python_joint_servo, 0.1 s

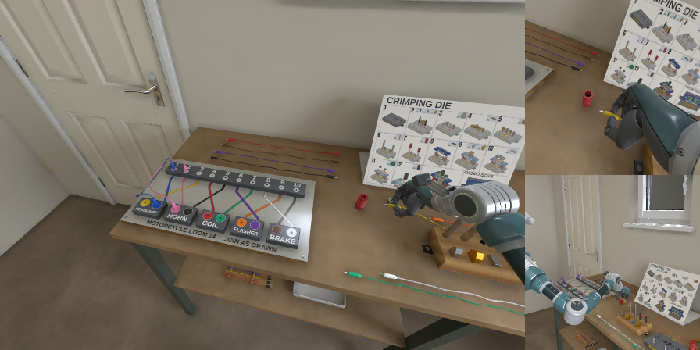R joints 35 52 -30 97 57 -62 35, 606 -244 925, 3 33 -94, 100 -7 1, 0, tips 18 35 106, 19 55 107, 6 45 62, -10 43 56, -22 42 51. Torso joints 707. Base. Camera 133 15 1432, 70 18 -69, 24 -97 0
arm.servo_j([0.616, 0.906, -0.529, 1.693, 0.987, -1.084, 0.619])
arm.gripper.move(0.000)
arm.move_thumb(0.018, 0.035, 0.106)
arm.move_index(0.019, 0.055, 0.107)
arm.move_middle(0.006, 0.045, 0.062)
arm.move_ring(-0.010, 0.043, 0.056)
arm.move_little(-0.022, 0.042, 0.051)
torso.move(0.707)
base.move(0.000, 0.000, 0.000)

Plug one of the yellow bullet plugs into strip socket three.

arm.servo_j([0.751, 0.916, -0.552, 1.693, 1.081, -1.209, 0.455])
arm.move_thumb(0.019, 0.040, 0.104)
arm.move_index(0.020, 0.051, 0.105)
arm.move_middle(0.006, 0.045, 0.063)
